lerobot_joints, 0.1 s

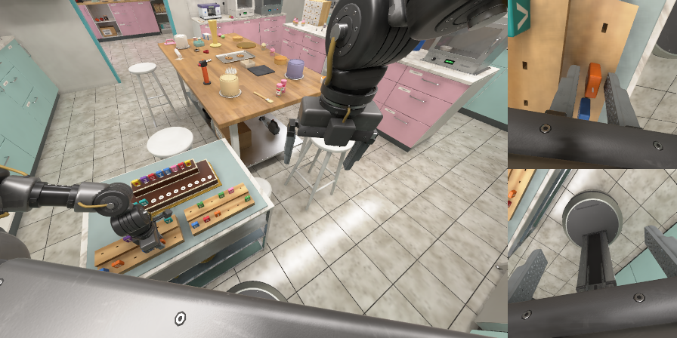R joints 156 8 -127 122 -34 43 -156, 377 -86 499, 0 0 -100, 0 -100 0, 110. L joints 70 67 -118 125 -53 -31 87, 282 401 59, 0 0 -100, -79 -61 0, 29. Torso joints 859. Camera 126 11 751, 64 9 -77, 13 -99 0
{"right_j1.pos": 155.7, "right_j2.pos": 8.5, "right_j3.pos": -126.7, "right_j4.pos": 122.4, "right_j5.pos": -34.3, "right_j6.pos": 43.4, "right_j7.pos": -155.5, "right_grip.pos": 100, "left_j1.pos": 69.7, "left_j2.pos": 66.9, "left_j3.pos": -118.1, "left_j4.pos": 124.6, "left_j5.pos": -52.8, "left_j6.pos": -31.5, "left_j7.pos": 86.9, "left_grip.pos": 26, "t1.pos": 859.1}

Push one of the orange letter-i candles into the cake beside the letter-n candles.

{"right_j1.pos": 155.7, "right_j2.pos": 8.5, "right_j3.pos": -126.7, "right_j4.pos": 122.5, "right_j5.pos": -34.3, "right_j6.pos": 43.4, "right_j7.pos": -155.5, "right_grip.pos": 100, "left_j1.pos": 69.7, "left_j2.pos": 66.8, "left_j3.pos": -118.1, "left_j4.pos": 124.7, "left_j5.pos": -52.9, "left_j6.pos": -31.5, "left_j7.pos": 87.1, "left_grip.pos": 0, "t1.pos": 859.1}
